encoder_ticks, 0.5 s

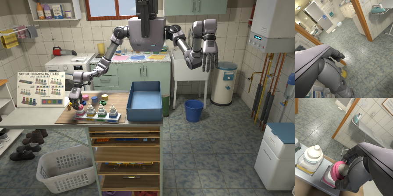R joints 6 31 97 29 -66 4, 516 -444 106, -1 0 -100, 100 -1 -1, 47, tips 14 16 124, 23 79 125, 5 77 125, -11 40 61, -27 38 55. L joints 57 27 95 28 -114 3, 592 425 471, 0 0 -100, -100 0 0, 96, tips 15 12 123, 26 -105 124, 5 -106 125, -16 -106 122, -40 -102 103. Torso joints 788. Base. Camera 1714 310 851, -87 -17 -47, -18 98 -3
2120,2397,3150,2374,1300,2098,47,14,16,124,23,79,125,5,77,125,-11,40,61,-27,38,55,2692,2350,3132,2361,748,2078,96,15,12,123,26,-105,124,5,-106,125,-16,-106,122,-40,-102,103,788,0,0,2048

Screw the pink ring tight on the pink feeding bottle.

2208,2195,3053,1837,1113,2697,32,17,37,120,22,66,123,5,67,122,-11,41,57,-27,39,52,2692,2349,3132,2360,748,2078,96,15,12,123,26,-105,124,5,-106,125,-16,-106,122,-40,-102,103,788,0,0,2048
